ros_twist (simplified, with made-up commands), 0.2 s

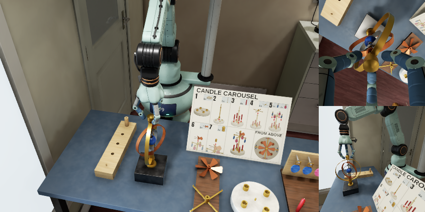R 494 16 1138, -2 1 -100, -7 100 1, 39, tips 0 -28 147, 24 14 146, -24 14 146. Base. Camera 1247 172 1769, -79 -13 -60, -17 98 1

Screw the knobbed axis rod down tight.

twist: {linear: {x: 0.002, y: -0.001, z: -0.001}, angular: {x: 0.03, y: -0.02, z: 2.07}}
gripper: {position: 0.039}
thumb: {thumb_x: 0.000, thumb_y: 0.000, thumb_z: 0.000}
index: {index_x: 0.000, index_y: 0.000, index_z: 0.000}
middle: {middle_x: 0.000, middle_y: 0.000, middle_z: 0.000}
cmd_vel: {linear: {x: 0.000, y: 0.000}, angular: {z: 0.00}}
